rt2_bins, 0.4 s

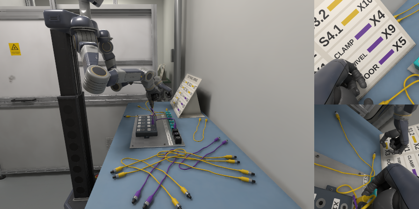R 417 -101 113, 9 -1 -100, 30 95 2, 1, tips 15 37 124, 16 59 126, 7 45 63, -10 43 56, -22 42 51. L 536 133 81, 2 -7 -100, -97 23 -4, 10, tips 17 -29 107, 18 -65 107, 7 -43 74, -10 -40 66, -22 -39 60. Base. Camera 395 -1159 405, 5 96 -26, 100 -5 -1

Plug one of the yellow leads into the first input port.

0 126 124 107 129 130 126 255 128 128 128 128 128 128 128 128 128 128 128 128 128 128 128 128 134 106 138 132 133 229 128 128 128 128 128 128 128 128 128 128 128 128 128 128 128 128 128 128
